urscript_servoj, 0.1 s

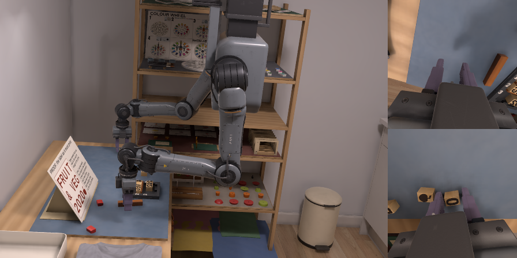R joints 22 14 19 60 -48 -82 -80, 513 -422 36, 0 0 -100, 97 25 0, 37. L joints -9 0 -1 109 -4 -100 20, 376 232 87, 0 0 -100, 27 -96 0, 34. Torso joints 641. Base. Camera 158 1669 920, -1 -94 -33, -100 -2 8
servoj([0.3783, 0.2482, 0.3355, 1.0390, -0.8291, -1.4388, -1.4037]) # right
rq_move(155) # right
servoj([-0.1654, -0.0084, -0.0175, 1.9105, -0.0629, -1.7440, 0.3526]) # left
rq_move(163) # left
set_torso([0.641])
set_base([0.000, 0.000, 0.0000])

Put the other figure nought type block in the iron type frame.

servoj([0.3785, 0.2501, 0.3322, 1.0355, -0.8268, -1.4348, -1.4040]) # right
rq_move(204) # right
